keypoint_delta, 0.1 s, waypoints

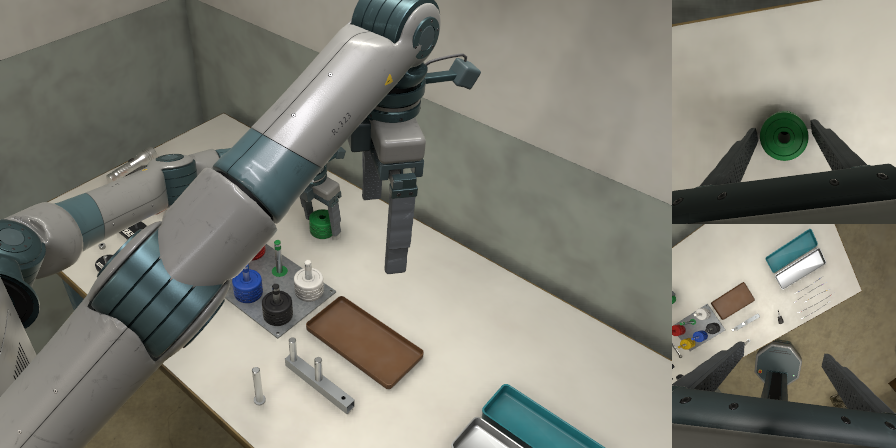R 58 540 621, 0 100 0, 16 0 -99, 128. L -35 1152 1335, 11 99 13, 73 1 -68, 87. Camera 1183, 0 66 76, 100 0 0

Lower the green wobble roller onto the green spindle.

R499500500501501500501501500 L500507500501501500501500500
